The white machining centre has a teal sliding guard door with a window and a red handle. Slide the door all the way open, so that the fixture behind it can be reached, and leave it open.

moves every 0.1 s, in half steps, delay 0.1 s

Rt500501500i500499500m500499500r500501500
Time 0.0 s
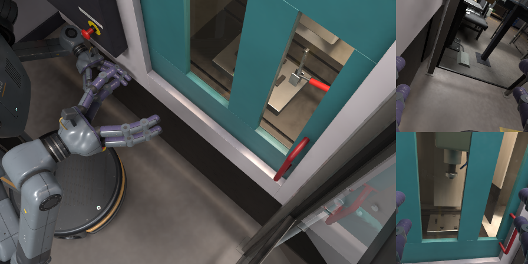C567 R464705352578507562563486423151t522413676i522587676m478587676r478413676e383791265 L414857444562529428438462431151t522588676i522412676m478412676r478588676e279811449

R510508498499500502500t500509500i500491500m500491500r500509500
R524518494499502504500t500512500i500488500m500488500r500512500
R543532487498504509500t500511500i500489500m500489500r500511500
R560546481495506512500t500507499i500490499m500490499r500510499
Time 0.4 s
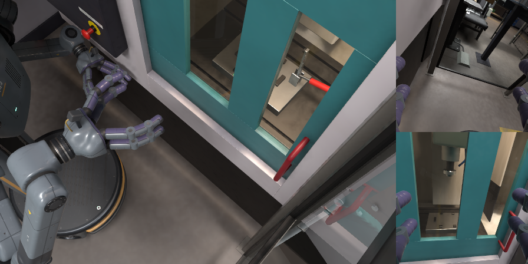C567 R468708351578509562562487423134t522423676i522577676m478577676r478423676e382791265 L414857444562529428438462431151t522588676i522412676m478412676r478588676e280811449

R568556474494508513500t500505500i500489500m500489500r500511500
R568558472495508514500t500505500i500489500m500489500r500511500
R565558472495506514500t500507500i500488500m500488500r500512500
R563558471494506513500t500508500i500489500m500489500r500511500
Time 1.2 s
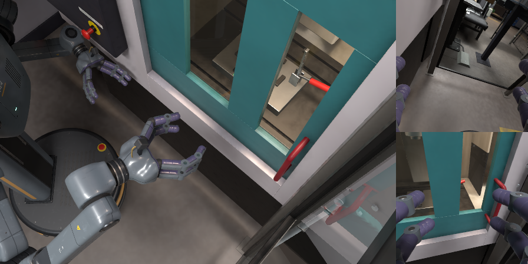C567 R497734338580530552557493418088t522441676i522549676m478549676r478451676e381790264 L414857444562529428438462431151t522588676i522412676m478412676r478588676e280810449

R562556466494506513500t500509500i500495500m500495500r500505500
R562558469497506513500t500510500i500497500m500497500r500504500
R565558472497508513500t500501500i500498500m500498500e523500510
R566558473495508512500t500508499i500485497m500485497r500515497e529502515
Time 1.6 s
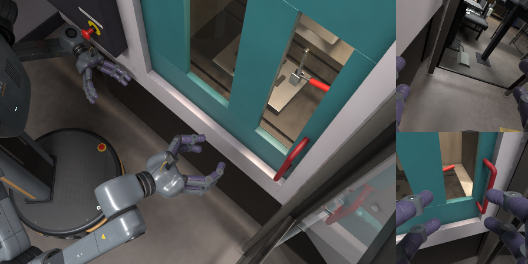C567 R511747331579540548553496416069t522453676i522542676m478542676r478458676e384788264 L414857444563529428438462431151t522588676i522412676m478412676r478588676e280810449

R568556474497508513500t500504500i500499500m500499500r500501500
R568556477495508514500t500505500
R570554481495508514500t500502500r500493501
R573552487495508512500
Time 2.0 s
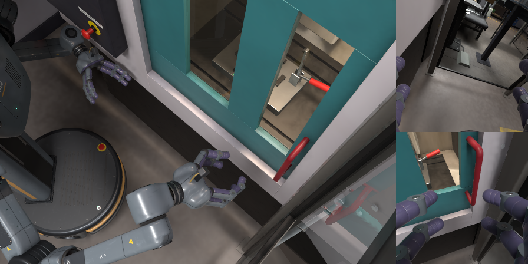C567 R526760325576549542549498413061t522458676i522539676m478539676r478462676e392788268 L414857444563529428438462431151t522588676i522412676m478412676r478588676e279810449

R569546491495508512500t500501500
R561536498496508510500
R547526501496506507500e537498530
R534518504498504506500
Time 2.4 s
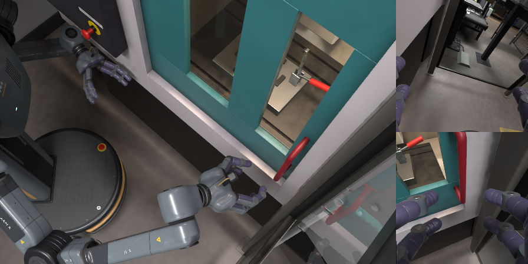C567 R540770324573557537545500411062t522459676i522540676m478540676r478460676e402786275 L414857444563529428438462431151t522588676i522412676m478412676r478588676e279810449

R520508502
R507502501
hold
hold
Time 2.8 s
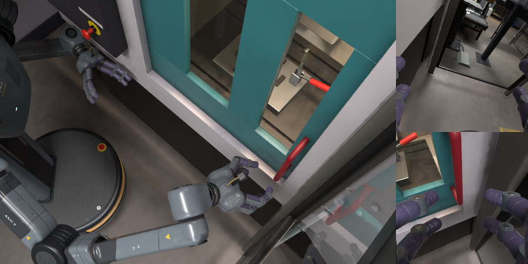C567 R544772324572559535544500410061t522459676i522540676m478540676r478459676e407785278 L414857444562529428438462431151t522588676i522412676m478412676r478588676e279811449

R503500503i500499500m500499500r500501500
R522502511t500505500i500495500m500495500r500505500
R542504521
R553506528t500505500i500495500m500495500r500505500
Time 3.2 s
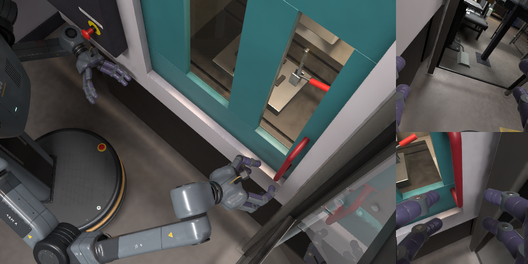C567 R547772326573559536544500410056t522462676i522538676m478538676r478462676e408785280 L414857444563529428438462431151t522588676i522412676m478412676r478588676e279811449

R554508529t500505500i500495500m500495500r500505500
R551506527t500505500i500494500m500494500r500505500
R545504524t500505500i500495500m500495500r500505500
R537504519t500505500i500495500m500495500r500505500
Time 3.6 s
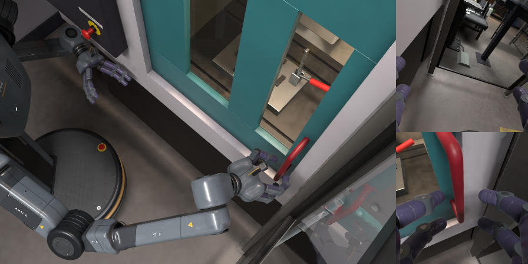C567 R559774332572559536544500410044t522468676i522531676m478531676r478468676e417782288 L414857444562529428438462431151t522588676i522412676m478412676r478588676e279811449

R529504515t500505500i500495500m500495500r500505500
R522502511t500505500i500495500m500495500r500505500
R517500507t500505500i500495500m500495500r500505500
R510502506t500505500i500495500m500495500r500505500
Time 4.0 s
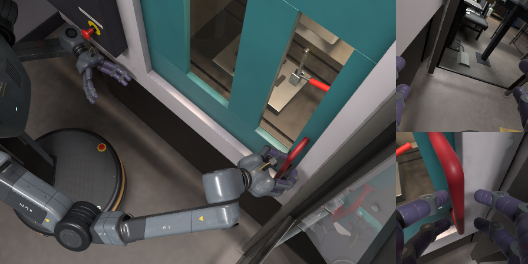C567 R565774335572559536544500410032t522475676i522526676m478526676r478474676e421779293 L414857444563529428438462431151t522588676i522412676m478412676r478588676e279811449

R506502502t500504500i500495500m500495500r500505500
Rt500504500i500495500m500495500r500505500
Rt500504500i500494500m500494500r500505500
Rt500504500i500494500m500494500r500505500
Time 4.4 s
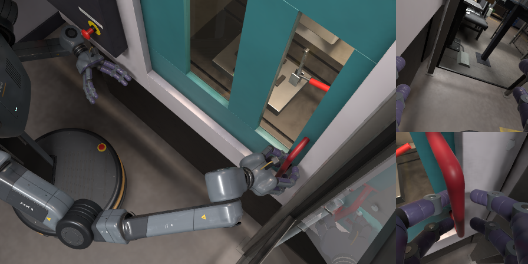C567 R566775336573559535544500410020t522480676i522520676m478520676r478480676e422779295 L414857444562529428438462431151t522588676i522412676m478412676r478588676e279811449

Rt500502500i500494500m500494500r500505500
Rt500499500i500494500m500494500r500505500
Ri500494500m500494500r500505500
R496500505i500494500m500494500r500500499
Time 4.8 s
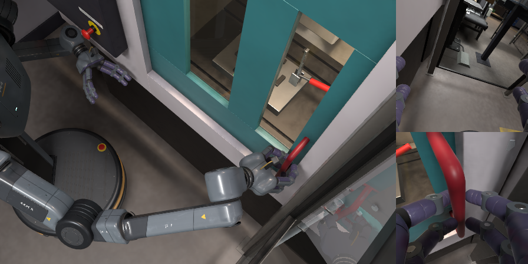C567 R566775336573559535544500410012t522481676i522513676m478513676r478484676e422779295 L414857444562529428438462431151t522588676i522412676m478412676r478588676e279811449

R485500514i500494500m500494500
R472500526t500506498i500492496m500492496r500509497e487520494
R454500543t500507498i500488494m500491495r500511497
R436502564t500507498i500483492m500488494r500511497
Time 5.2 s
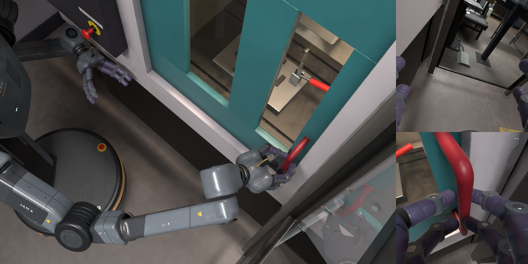C567 R563775338573559534543500410016t522484675i522519680m478511677r478489674e421781293 L414857443562529428438462431151t522588676i522412676m478412676r478588676e280811449

R416502580500496503500t500504498i500473489m500491495r500507497
R401502588500494503500t500503499i500461487m500490496r500508497 L495498503
R395504592t500503499i500456485m500489495r500509496
R399502590t500503499i500458485m500488494r500510496e477528490
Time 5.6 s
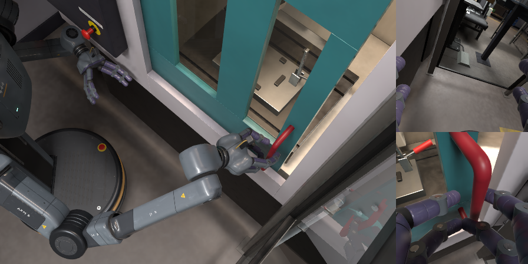C567 R548774352573558535544500410022t522490673i522532682m478507675r478492674e416786289 L414857443562529428438462431151t522588676i522412676m478412676r478588676e280810449

R408502587500496503500i500465486r500510495
R412498582499496502500t500505497i500474489m500486493r500512494
R418498577499496502500t500509496i500477490r500514493 L499500502
R416498580502494501500i500476490m500485493r500515493
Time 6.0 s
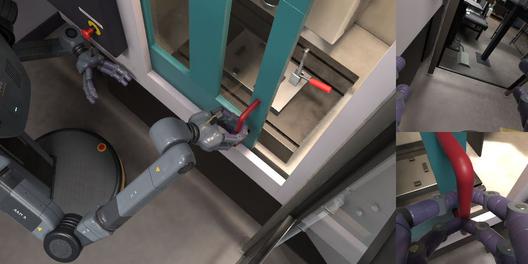C567 R529775368572559535544499410009t522488673i522517678m478505674r478491674e411790287 L414857444562529428438462431151t522588676i522412676m478412676r478588676e279811449

R412498582t500509496i500474489m500484492r500516493e496516507
R408498587499494502500i500471487m500483491r500517492e501516514
R405498587499494502500t500509495i500469485m500482490r500518491 L497498503
R405498587i500468485m500481490r500519491
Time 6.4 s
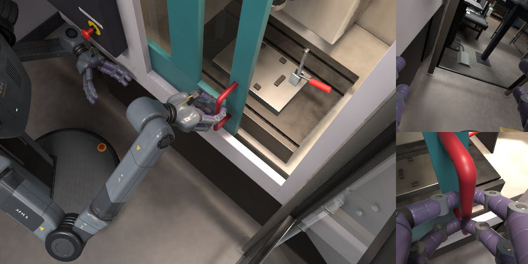C567 R513775383571560537546500411009t522490673i522519679m478505674r478492674e411793288 L414857444562529428438462431151t522588676i522412676m478412676r478588676e279810449

R407498584500494500500t500510495i500467485m500480489r500520490
R409498582t500511494i500466484m500479488r500521489
R409498582499494502500t500512494m500478487r500522488e518512537
R409498582i500464483m500477487r500523488
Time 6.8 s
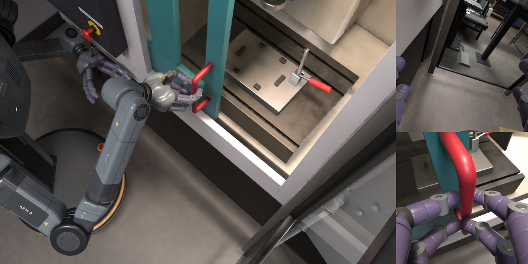C567 R495775400571560538547500412008t522491672i522518678m478505674r478492673e413794292 L414857444562529428438462431151t522588676i522412676m478412676r478588676e280810449

R407498584500494500500t500513493i500463482m500476486r500524487
R410498581500494500500t500513493i500462481m500475485r500525486
R417498573500494500500t500513493i500461480m500474485r500526486
R429498563500494500500t500514493i500460479m500473484r500527485e517506547
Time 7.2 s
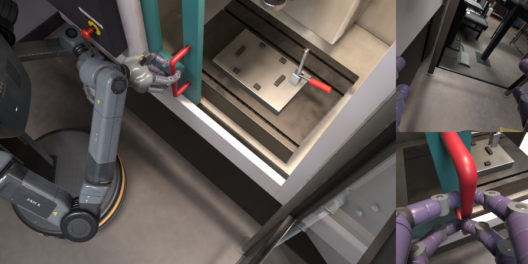C567 R478775415570560539549500413006t522492672i522517678m478505673r478492673e417795301 L414857444562529428438462431151t522588676i522412676m478412676r478588676e280810449

R441498552t500515492i500460478m500472483r500529484
R450498541500496500500t500516491i500459477r500530483e516494530
R460498534i500458477m500471482r500531482e519476512
R465498528t500517490i500457476m500470481e517474507
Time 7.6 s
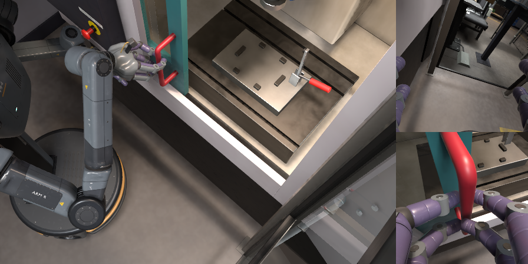C567 R467775425569561540550500414006t522492672i522517678m478504673r478492673e421795310 L414857444562529428438462431151t522588676i522412676m478412676r478588676e279811449

R468498525t500518490i500456475m500469480r500532481
R469498523i500455474m500468479r500533480
R470498522t500519489i500454473m500467478r500534479e511488509
R476498519e510484504
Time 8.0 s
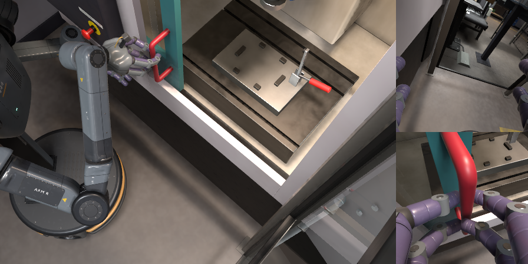C567 R463775429568561540550500414005t522492672i522516678m478504673r478492673e424792312 L414857444562529428438462431151t522588676i522412676m478412676r478588676e280811449

L497500500
hold
hold
hold
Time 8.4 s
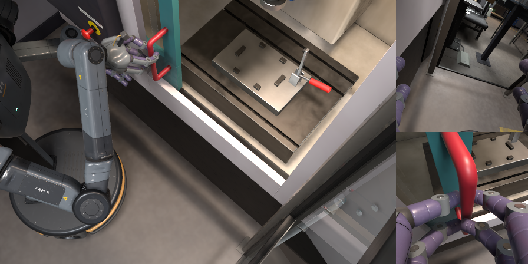C567 R462775430568561540550500414005t522492671i522516678m478504673r478492673e425789313 L414857444562529428438462431151t522588676i522412676m478412676r478588676e279811449

R493498502t500510495i500475489m500482491r500519491
R498498496t500499500i500499500m500499500r500501500
R502498491t500498500i500501500m500501500r500499500
R505498488t500498500i500502500m500503500r500498500
R506498487t500498499i500503499m500504500r500498499
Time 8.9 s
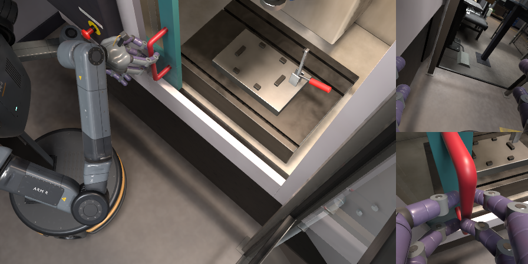C567 R462775430568561541551500414009t522490672i522518679m478504673r478489674e425790311 L414857444563529428438462431151t522588676i522412676m478412676r478588676e279811449

R505496488t500492500i500510498m500515501r500492500
R498494490t500480501i500515498m500524502r500482501 L500500500
R488492489t500469502i500520499m500530503r500475502
R479490487i500517499m500524502r500478501
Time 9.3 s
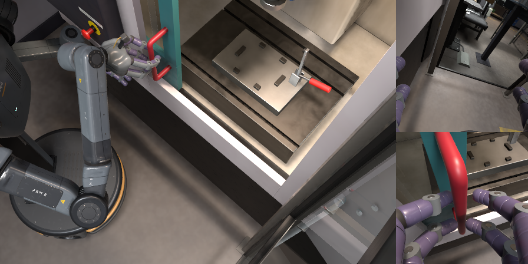C567 R462774427568561541551500414030t522477673i522526677m478518674r478481674e424789309 L414857444562529428438462431151t522588676i522412676m478412676r478588676e279811449

R474486485t500491501i500510499r500486501
R468482479t500502500r500493500e505480483
R462478474t500504501e507462471
R461478471e506452466
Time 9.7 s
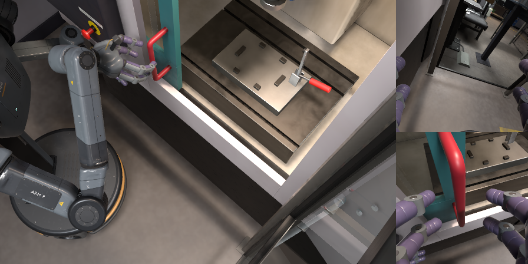C567 R457771424568560541551500414067t522456675i522542676m478541676r478459676e424787307 L414857444562529428438462431151t522588676i522412676m478412676r478588676e279811449

R463478470m500501500r500499500e505452464
R470482471
R479484476
R486488482
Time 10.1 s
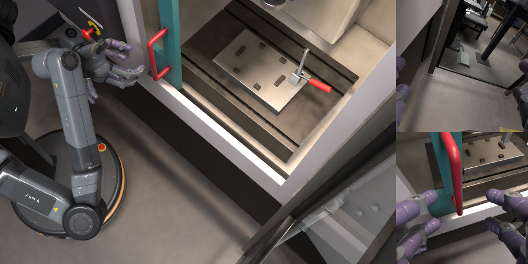C567 R449767417569560541551500414065t522458676i522543676m478542676r478458676e425778299 L414857444562529428438462431151t522588676i522412676m478412676r478588676e279811449

R491492489
R495496493
hold
R500500500
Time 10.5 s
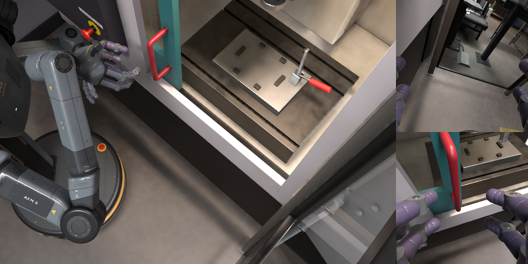C567 R446765414568560541551500414065t522458676i522543676m478542676r478458676e425778298 L414857444562529428438462431151t522588676i522412676m478412676r478588676e279811449

hold
hold
hold
hold
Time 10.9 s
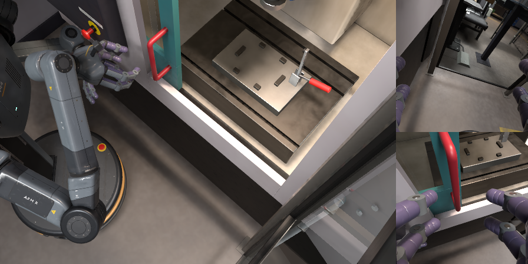C567 R446765414568560541551500414065t522458676i522543676m478542676r478458676e425778298 L414857444562529428438462431151t522588676i522412676m478412676r478588676e279810449

hold
hold
hold
hold
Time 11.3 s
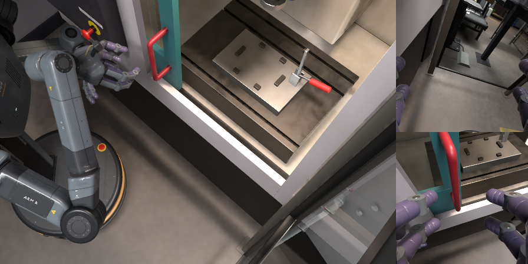C567 R446765414568560541551500414065t522458676i522543676m478542676r478458676e425778298 L414857444562529428438462431151t522588676i522412676m478412676r478588676e279810449

done
